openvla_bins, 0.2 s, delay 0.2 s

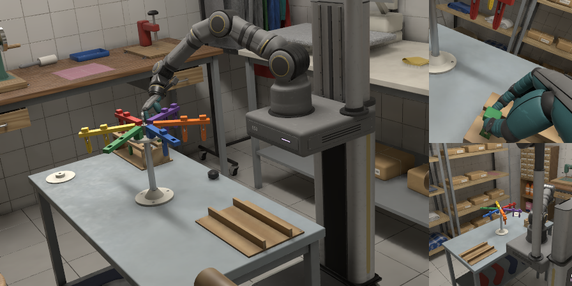R -199 -57 2037, 36 93 -9, -83 27 -50, 4, tips 13 27 104, 13 51 105, 6 37 57. Base. Camera 775, -9 -93 -35

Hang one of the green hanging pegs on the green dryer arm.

122 105 98 130 141 134 0 128 128 128 128 128 128 128 128 127 128 128 128
